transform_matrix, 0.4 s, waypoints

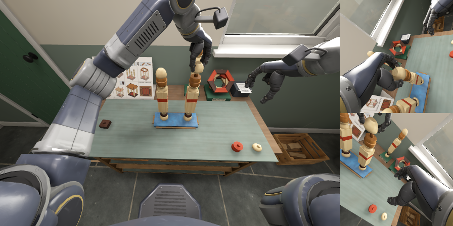R 425 -295 371, 0 0 -100, 99 15 0, 67, tips 15 6 124, 24 88 126, 6 88 125, -10 40 66, -22 39 60. L 531 -96 404, -1 0 -100, -71 71 1, 38, tips 15 -19 124, 24 -73 125, 7 -72 125, -10 -43 56, -22 -42 51. Base. Camera 110 0 636, 62 2 -78, 3 -100 0
right matrix: -0.149 0.989 0.002 0.425 0.989 0.149 -0.004 -0.295 -0.004 0.001 -1.000 0.371; gripper: 0.067; thumb: 0.015 0.006 0.124; index: 0.024 0.088 0.126; middle: 0.006 0.088 0.125; ring: -0.010 0.040 0.066; little: -0.022 0.039 0.060
left matrix: -0.707 -0.707 -0.009 0.531 -0.707 0.707 0.000 -0.096 0.006 0.006 -1.000 0.404; gripper: 0.038; thumb: 0.015 -0.019 0.124; index: 0.024 -0.073 0.125; middle: 0.007 -0.072 0.125; ring: -0.010 -0.043 0.056; little: -0.022 -0.042 0.051
base: 0.000 0.000 0.000

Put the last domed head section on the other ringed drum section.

right matrix: -0.148 0.989 0.003 0.424 0.989 0.148 -0.004 -0.295 -0.005 0.002 -1.000 0.371; thumb: 0.015 0.005 0.124; little: -0.021 0.039 0.060
left matrix: -0.707 -0.707 -0.002 0.544 -0.707 0.707 0.001 -0.099 0.001 0.002 -1.000 0.396; gripper: 0.023; thumb: 0.017 -0.044 0.117; index: 0.022 -0.059 0.122; middle: 0.006 -0.060 0.121; ring: -0.010 -0.044 0.056
